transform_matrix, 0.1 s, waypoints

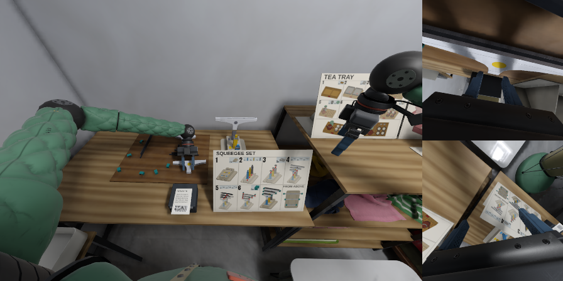R 522 -375 383, 0 1 -100, -82 58 0, 110. L 605 187 41, -73 -12 -67, 16 -99 0, 41. Base. Camera 145 7 698, 73 8 -68, 11 -99 0
right matrix: -0.576 -0.818 0.000 0.522 -0.818 0.576 0.006 -0.375 -0.005 0.003 -1.000 0.383; gripper: 0.110
left matrix: 0.658 0.163 -0.735 0.605 0.107 -0.987 -0.122 0.187 -0.745 0.002 -0.667 0.041; gripper: 0.041
base: 0.000 0.000 0.000

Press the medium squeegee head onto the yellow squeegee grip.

right matrix: -0.576 -0.818 0.001 0.522 -0.818 0.576 0.005 -0.375 -0.005 0.003 -1.000 0.383
left matrix: 0.659 0.163 -0.734 0.606 0.108 -0.987 -0.122 0.187 -0.744 0.001 -0.668 0.029
base: 0.000 0.000 -0.001
